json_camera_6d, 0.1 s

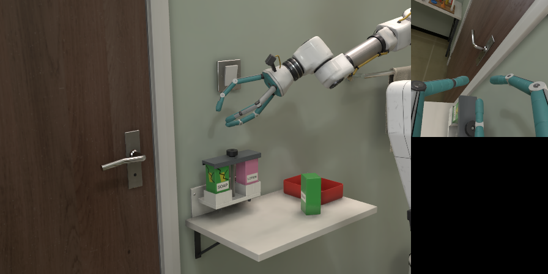R 56 -54 1375, -81 58 -6, -24 -24 94, 44, tips 0 -28 200, 24 14 200, -24 14 200. Camera 1351, -3 -97 -22
{"arm": {"position": [0.056, -0.054, 1.375], "rotation": [-0.529, -0.780, -0.335, -0.243, -0.239, 0.940], "gripper": 0.044, "thumb": [0.000, -0.028, 0.200], "index": [0.024, 0.014, 0.200], "middle": [-0.024, 0.014, 0.200]}}

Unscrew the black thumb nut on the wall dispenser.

{"arm": {"position": [0.059, -0.038, 1.376], "rotation": [-0.743, -0.650, -0.161, -0.036, -0.202, 0.979], "gripper": 0.044, "thumb": [0.000, -0.028, 0.200], "index": [0.025, 0.014, 0.200], "middle": [-0.025, 0.014, 0.200]}}
